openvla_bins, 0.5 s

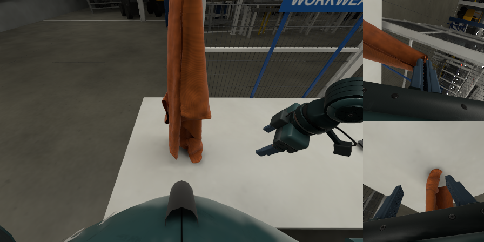R 252 57 423, -18 44 88, -52 72 -47, 80. L -3 -349 202, 0 -29 96, 0 -96 -29, 3. Base. Head 0 45. Camera 1431, 0 -71 -71

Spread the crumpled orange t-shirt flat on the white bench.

128 128 128 128 128 128 186 128 128 128 128 128 128 1 126 98 128 128 128
